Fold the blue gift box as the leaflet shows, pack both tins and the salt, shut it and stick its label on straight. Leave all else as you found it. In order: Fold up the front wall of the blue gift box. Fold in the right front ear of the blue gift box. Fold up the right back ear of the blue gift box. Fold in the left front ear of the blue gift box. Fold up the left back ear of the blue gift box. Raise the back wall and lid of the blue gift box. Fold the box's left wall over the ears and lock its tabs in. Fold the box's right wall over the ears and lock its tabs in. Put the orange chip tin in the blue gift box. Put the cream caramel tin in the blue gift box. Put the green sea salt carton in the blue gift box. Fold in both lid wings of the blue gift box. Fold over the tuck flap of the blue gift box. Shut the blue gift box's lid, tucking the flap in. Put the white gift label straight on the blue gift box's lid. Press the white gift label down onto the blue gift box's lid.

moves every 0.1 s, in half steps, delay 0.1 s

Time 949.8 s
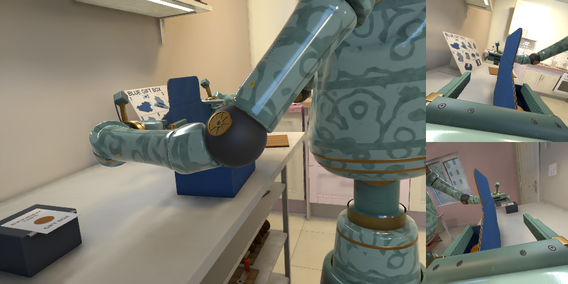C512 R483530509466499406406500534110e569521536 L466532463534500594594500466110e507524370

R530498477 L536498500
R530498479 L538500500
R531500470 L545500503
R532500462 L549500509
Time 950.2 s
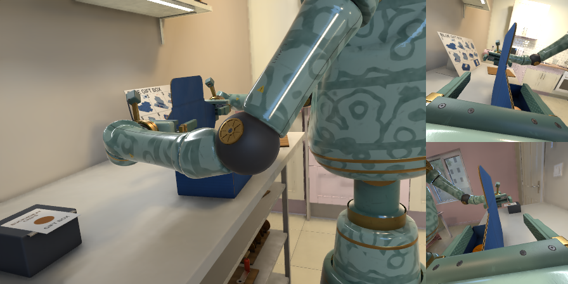C512 R488530504467500406406497533110e576525536 L473532463534500594594503466110e511526367

R529500455 L552500516
R521500453 L547500525
R505502453e511520473 L536500534
R493502454500500500480 L525500542502500500480
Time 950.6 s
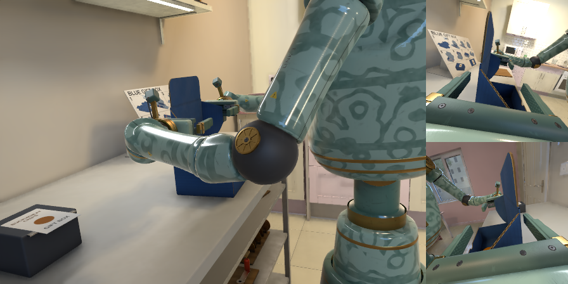C512 R495530496467500406406497533110e584530533 L483532466534500594594503466110e516529364

R489500455500500502500 L519500542500500502500
R491500459503500506461 L520500538503500506468
R509508469506500519500 L524506517508500517500
R526514481509500531500 L532514498511500529497
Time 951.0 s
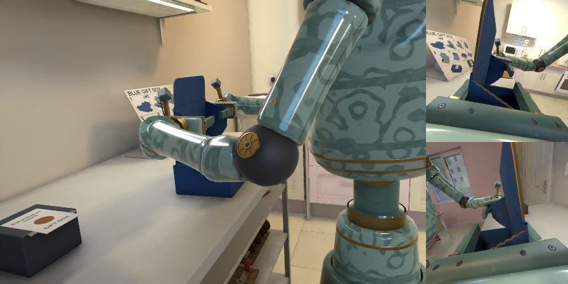C512 R493531486467500406406493533069e584533527 L488533475533500594594507467067e519532369

R532518482512500535500 L535518492512500535500
R530522485514498537500 L533522492512500537500
R529524487514498537500e523516471 L531524493514500537500e541518506
R527526487512498535500e521516468 L531526493512502535500e541518508
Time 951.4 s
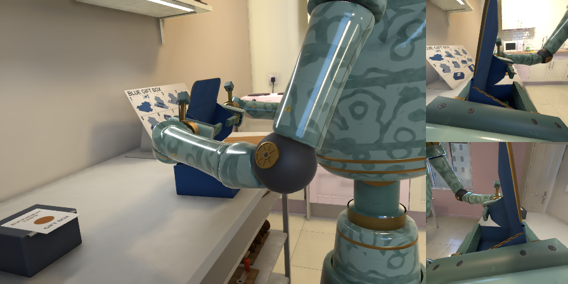C512 R499535483466500406412465532069e590537522 L495537472533500595589534469065e527536368

R527526487512498537500 L529528493512502535500e537516506
R525526489514498535531 L526528495512500533500
R518516500508498521500 L518518498508500519500
R514502517 L508508501503502506500
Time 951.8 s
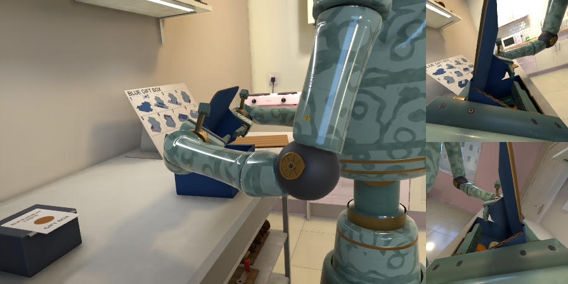C512 R504540481466500406422444528078e593539517 L500541471533500594578556473065e533538369

R520498552
R529496583 L500502500
R534486589e522480552
R529472577500500502489e517480544 L500502500500500500500
